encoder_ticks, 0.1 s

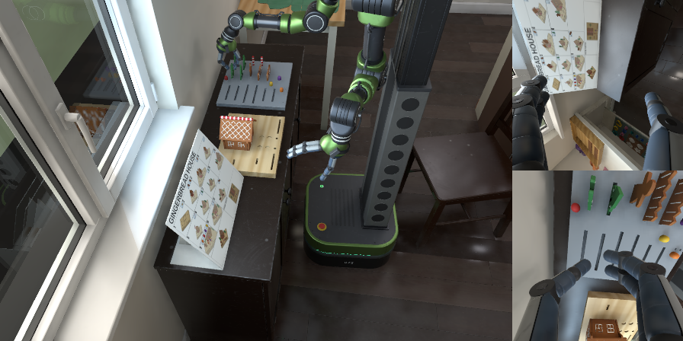R joints 9 18 71 16 -57 153, 617 -284 948, -8 0 -100, -97 -23 8, 17, tips 0 -18 146, 12 16 146, -12 17 147. L joints 71 -24 137 0 -105 -71, 250 449 1099, 68 10 -73, -74 8 -67, 126, tips 0 75 145, 12 -74 147, -12 -74 147. Torso joints 826. Base. Camera 272 1378 2161, 10 -64 -76, -99 -10 -5
2153,2250,2855,2231,1404,3788,17,0,-18,146,12,16,146,-12,17,147,2856,1776,3607,2049,850,1240,126,0,75,145,12,-74,147,-12,-74,147,826,0,0,2048

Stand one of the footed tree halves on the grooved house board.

2219,2300,2761,2180,1459,3861,17,0,-18,145,12,16,146,-12,17,147,2856,1776,3607,2049,850,1240,126,0,75,145,12,-74,147,-12,-74,147,826,0,0,2048
